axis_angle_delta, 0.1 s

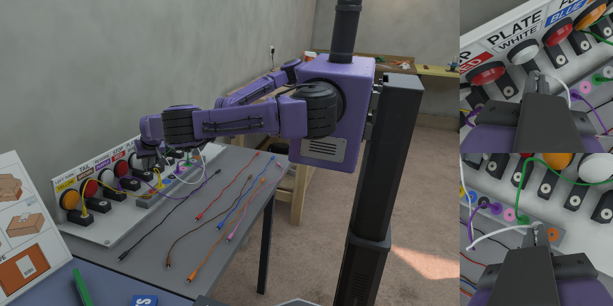R 556 -154 82, 45 30 -84, 55 -83 0, 9. L 658 37 84, 41 -35 -84, -66 -75 0, 8. Base. Camera -29 1000 634, 33 -86 -40, -93 -37 4

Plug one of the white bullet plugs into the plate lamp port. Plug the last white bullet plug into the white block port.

right position: 0.0 0.0 -0.8; gripper: 0.0
left position: -0.1 0.0 -0.8; gripper: 0.0
